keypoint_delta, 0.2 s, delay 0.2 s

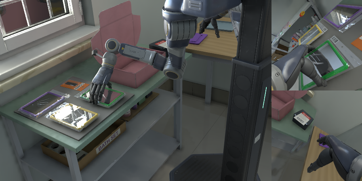R 378 607 1620, 0 100 0, -68 0 73, 96, tips 15 -12 123, 21 106 124, 4 106 125, -13 107 122, -28 104 102. L -217 721 1205, 0 100 0, 56 0 83, 96, tips 16 22 117, 21 -116 120, 4 -115 121, -12 -114 118, -28 -104 102. Base. Camera 747, -4 51 86, 100 7 0

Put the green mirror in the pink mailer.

R500500500500500500500500500 L499492499501501501501501501t498490503i500511504m500507502r500502501l500500501 B500500500
